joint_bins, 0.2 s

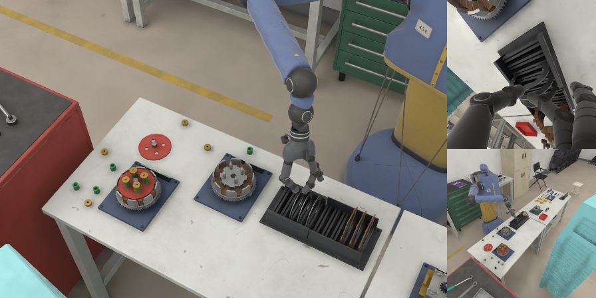R joints 101 29 -97 97 -65 -1 -4, 881 0 147, 30 28 -91, -92 32 -21, 46, tips 0 -6 173, 15 103 172, -15 22 178. Torso joints 592. Base. Camera 1785 641 1749, -42 -45 -79, -71 71 -3

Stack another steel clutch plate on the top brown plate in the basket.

125 126 126 125 131 126 124 77 128 128 128 128 128 128 128 128 128 128 128 128 128
